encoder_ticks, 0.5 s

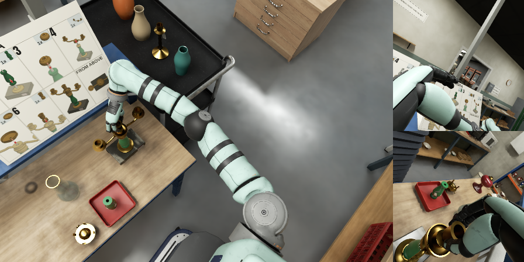R joints 73 39 -44 38 144 -120 -49, 574 -235 1082, 0 0 -100, -22 98 0, 18, tips 12 23 105, 21 53 106, 5 54 105. L joints 34 69 8 111 132 -47 65, 433 229 1434, -3 -100 -6, -96 4 -27, 81, tips 13 10 103, 18 -89 104, 3 -89 105. Torso joints 354. Base. Camera 188 -22 1952, 17 -39 -91, -80 -59 11
2881,2492,1545,2479,3684,688,1486,18,12,23,105,21,53,106,5,54,105,2440,2832,2142,3315,3554,1513,2783,81,13,10,103,18,-89,104,3,-89,105,354,0,0,2048

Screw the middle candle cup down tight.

2738,2704,1512,2966,3287,1222,2070,2,14,42,99,19,44,103,5,46,102,2442,2832,2141,3314,3554,1513,2783,81,13,10,103,18,-89,104,3,-89,105,354,0,0,2048
